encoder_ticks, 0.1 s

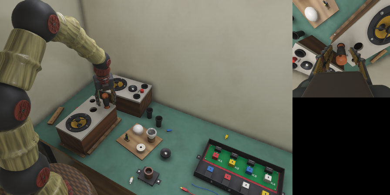R joints -20 10 34 95 10 34 136, 552 222 173, 7 13 -99, -84 55 1, 64. Torso joints 276. Base. Camera -30 -477 954, 61 45 -65, 59 -81 0
1817,2165,2439,3123,2159,2439,3593,64,276,0,0,2048

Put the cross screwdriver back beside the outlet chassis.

1857,2094,2505,3160,2381,2348,3356,64,276,0,0,2048
